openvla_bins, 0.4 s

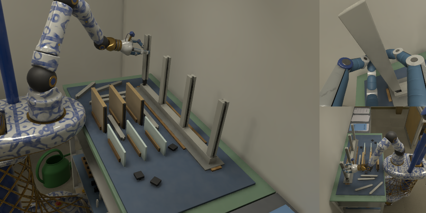R -81 -312 1590, 86 4 52, 1 99 -10, 14, tips 0 -6 145, 26 20 146, -7 1 146. Base. Camera 818, 9 -85 -51

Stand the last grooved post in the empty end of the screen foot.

127 134 132 128 128 128 52 128 128 128 128 128 128 128 128 128 128 128 128
